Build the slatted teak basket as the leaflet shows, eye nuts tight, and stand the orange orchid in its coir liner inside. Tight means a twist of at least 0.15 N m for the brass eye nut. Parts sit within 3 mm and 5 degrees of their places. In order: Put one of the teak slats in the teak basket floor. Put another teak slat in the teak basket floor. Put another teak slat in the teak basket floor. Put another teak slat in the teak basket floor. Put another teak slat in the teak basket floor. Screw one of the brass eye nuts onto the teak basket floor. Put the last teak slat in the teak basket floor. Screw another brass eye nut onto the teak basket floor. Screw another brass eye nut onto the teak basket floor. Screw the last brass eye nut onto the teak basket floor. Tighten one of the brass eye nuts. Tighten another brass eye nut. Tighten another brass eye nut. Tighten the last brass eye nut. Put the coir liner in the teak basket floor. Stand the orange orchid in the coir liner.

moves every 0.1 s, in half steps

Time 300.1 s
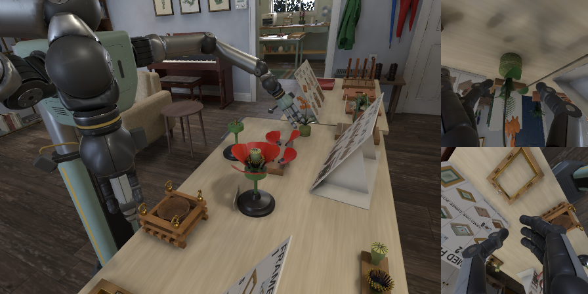C528 R452573334501600499452502588021t500480645i523518647m500519647r477518647e378491339 L589629552561579492512501599076t500548645i523397629m500455647r477401632e480536576

L536540478
L528538484
L519532490m500502500r500497497
L507520496t500496500m500505500
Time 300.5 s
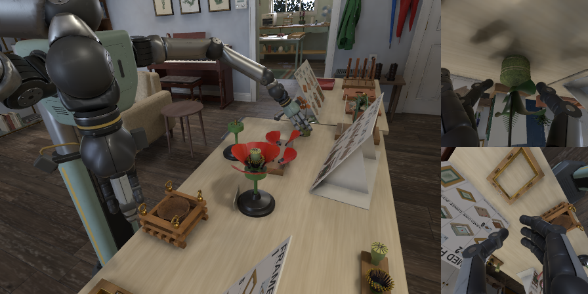C528 R453573333501600499452501588021t500480645i523518647m500519647r477518647e378491339 L596638548561579492512501599076t500548645i523397629m500455647r477401632e486542566

L501512496t500492500m500508500
L498504500t500489500m500511500
Lm500512500
Lt500490500m500512500
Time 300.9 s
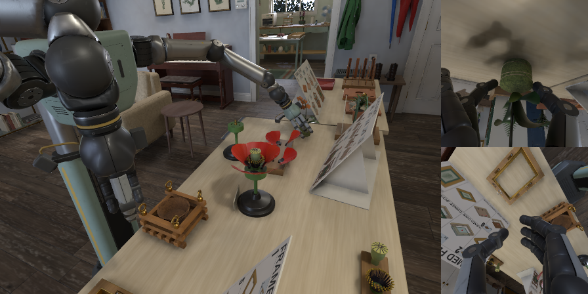C528 R452573334501600499452502588021t500480645i523518647m500519647r477518647e378491339 L596640548561578492512501599057t500540645i523397629m500465647r477401633e487543564

Lt500501500m500512500
Lt500498499i500501501m500503499
Lt500495499i500505504m500508498r500499499
Lt500491499i500506505r500503503
